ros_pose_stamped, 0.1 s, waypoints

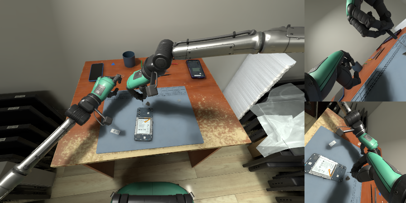R 471 45 859, 9 -15 -99, 19 97 -13, 0, tips 12 38 124, 21 48 122, 4 55 123, -9 33 67, -19 34 62. L 570 158 825, 73 -26 -63, -52 38 -76, 10, tips 17 -29 107, 18 -65 108, 6 -43 74, -10 -40 66, -21 -40 60. Base. Head 0 44. Camera 149 0 1257, 60 0 -80, 0 -100 0
right_pose: {position: {x: 0.4708, y: 0.0449, z: 0.8588}, orientation: {x: 0.095, y: 0.992, z: -0.068, w: 0.052}}
right_gripper: {position: 0.0000}
right_thumb: {thumb_x: 0.0121, thumb_y: 0.0383, thumb_z: 0.1244}
right_index: {index_x: 0.0206, index_y: 0.0479, index_z: 0.1224}
right_middle: {middle_x: 0.0041, middle_y: 0.0547, middle_z: 0.1231}
right_ring: {ring_x: -0.0088, ring_y: 0.0326, ring_z: 0.0672}
right_little: {little_x: -0.0193, little_y: 0.0341, little_z: 0.0624}
left_pose: {position: {x: 0.5698, y: 0.1585, z: 0.8248}, orientation: {x: -0.450, y: 0.784, z: -0.325, w: 0.279}}
left_gripper: {position: 0.0104}
left_thumb: {thumb_x: 0.0173, thumb_y: -0.0289, thumb_z: 0.1066}
left_index: {index_x: 0.0178, index_y: -0.0654, index_z: 0.1081}
left_middle: {middle_x: 0.0059, middle_y: -0.0432, middle_z: 0.0739}
left_ring: {ring_x: -0.0097, ring_y: -0.0399, ring_z: 0.0658}
left_little: {little_x: -0.0209, little_y: -0.0395, little_z: 0.0595}
base: {forward: 0.0000, left: 0.0000, turn_left: 0.000}
head: {pan: 0.003, tilt: 0.766}

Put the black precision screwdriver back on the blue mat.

right_pose: {position: {x: 0.4711, y: 0.0453, z: 0.8600}, orientation: {x: 0.206, y: 0.975, z: -0.069, w: 0.044}}
right_gripper: {position: 0.0004}
right_thumb: {thumb_x: 0.0110, thumb_y: 0.0461, thumb_z: 0.1217}
right_index: {index_x: 0.0203, index_y: 0.0466, index_z: 0.1220}
right_middle: {middle_x: 0.0049, middle_y: 0.0480, middle_z: 0.1195}
right_ring: {ring_x: -0.0090, ring_y: 0.0326, ring_z: 0.0668}
right_little: {little_x: -0.0183, little_y: 0.0342, little_z: 0.0626}
left_pose: {position: {x: 0.5705, y: 0.1596, z: 0.8251}, orientation: {x: -0.450, y: 0.784, z: -0.326, w: 0.279}}
left_gripper: {position: 0.0103}
left_thumb: {thumb_x: 0.0173, thumb_y: -0.0284, thumb_z: 0.1068}
left_index: {index_x: 0.0178, index_y: -0.0647, index_z: 0.1080}
left_middle: {middle_x: 0.0058, middle_y: -0.0433, middle_z: 0.0741}
left_ring: {ring_x: -0.0097, ring_y: -0.0403, ring_z: 0.0651}
left_little: {little_x: -0.0216, little_y: -0.0393, little_z: 0.0587}
base: {forward: 0.0007, left: -0.0001, turn_left: 0.000}
head: {pan: 0.004, tilt: 0.766}
